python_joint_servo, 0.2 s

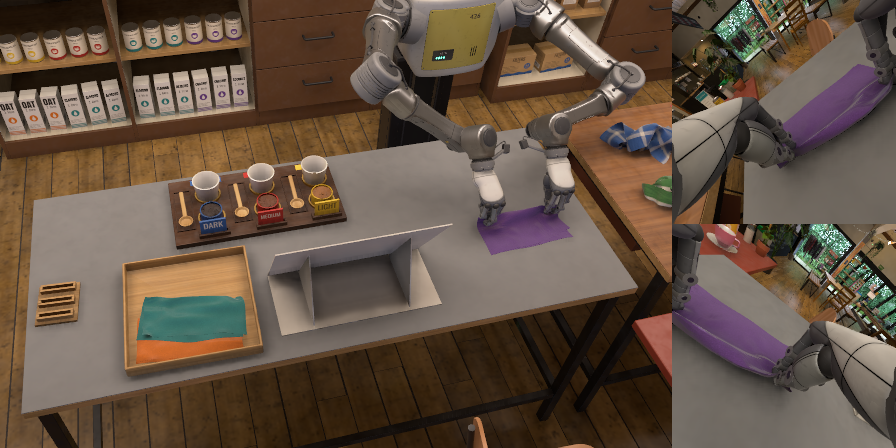R joints 94 46 -114 113 36 -59 115, 677 -92 852, 8 0 -100, 100 -2 8, 0, tips 17 43 136, 26 54 136, 7 55 136, -11 47 60. L joints 62 46 -73 113 29 -76 82, 678 99 853, 10 0 -99, -99 7 -10, 0, tips 17 -44 135, 27 -57 136, 6 -56 136, -11 -47 60. Torso joints 650. Base. Camera 1786 -899 2231, -64 21 -74, 27 96 3
right.servo_j([1.638, 0.808, -1.987, 1.971, 0.620, -1.028, 1.999])
right.gripper.move(0.000)
right.move_thumb(0.017, 0.043, 0.136)
right.move_index(0.026, 0.054, 0.136)
right.move_middle(0.007, 0.055, 0.136)
right.move_ring(-0.011, 0.047, 0.060)
left.servo_j([1.075, 0.797, -1.267, 1.965, 0.500, -1.322, 1.429])
left.gripper.move(0.000)
left.move_thumb(0.017, -0.044, 0.135)
left.move_index(0.027, -0.057, 0.136)
left.move_middle(0.006, -0.056, 0.136)
left.move_ring(-0.011, -0.047, 0.060)
torso.move(0.650)
base.move(0.000, 0.000, 0.000)

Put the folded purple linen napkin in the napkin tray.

right.servo_j([1.625, 0.805, -1.988, 1.968, 0.607, -1.030, 2.005])
right.move_thumb(0.019, 0.062, 0.129)
right.move_index(0.024, 0.047, 0.133)
right.move_middle(0.006, 0.046, 0.132)
right.move_ring(-0.011, 0.046, 0.061)
left.servo_j([1.065, 0.793, -1.271, 1.962, 0.487, -1.318, 1.432])
left.move_thumb(0.019, -0.062, 0.129)
left.move_index(0.024, -0.047, 0.133)
left.move_middle(0.006, -0.049, 0.132)
left.move_ring(-0.011, -0.046, 0.060)
